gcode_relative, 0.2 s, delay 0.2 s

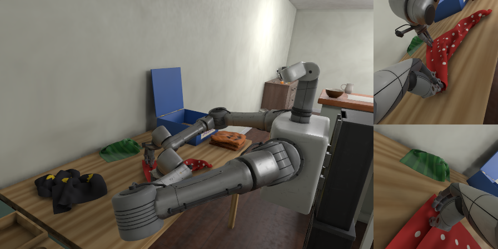R 741 -61 796, 1 0 -100, 83 -56 1, 25, tips 15 32 134, 25 73 135, 6 73 135, -11 72 131. L 511 157 818, 0 0 -100, -82 58 0, 0, tips 19 -50 133, 28 -55 136, 5 -51 136, -11 -52 131. Base. Camera -2 921 1426, 45 -84 -31, -87 -50 7

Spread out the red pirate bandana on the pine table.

T1 G91 G1 X0.3 Y0.5 Z0.2 A0.0 B0.0 C0.0 S6.8
T1 M100 (thumb) 1.2 7.7 -2.2
T1 M100 (index) -0.3 -4.5 -0.6
T1 M100 (middle) 0.0 -1.5 -0.5
T2 G91 G1 X0.0 Y0.0 Z0.0 A0.0 B0.0 C0.0 S0.1
